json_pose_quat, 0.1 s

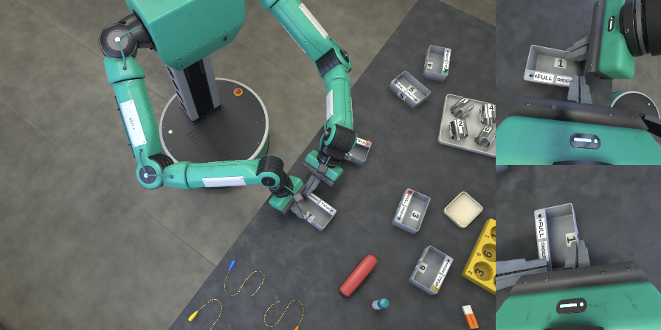R 758 -48 29, 56 17 -81, 30 -96 0, 2. L 717 8 59, 18 -59 -79, -96 -29 1, 1. Base. Camera 995 -330 1282, -35 17 -92, 55 83 -5
{"right": {"position": [0.758, -0.048, 0.029], "rotation": [0.046, -0.940, -0.143, -0.307], "gripper": 0.002}, "left": {"position": [0.717, 0.008, 0.059], "rotation": [0.196, 0.761, -0.561, 0.259], "gripper": 0.001}, "base": [0.000, 0.000, 0.000]}

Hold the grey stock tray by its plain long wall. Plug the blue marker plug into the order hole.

{"right": {"rotation": [0.045, -0.940, -0.143, -0.307], "gripper": 0.000}, "left": {"position": [0.717, 0.008, 0.060], "gripper": 0.000}}
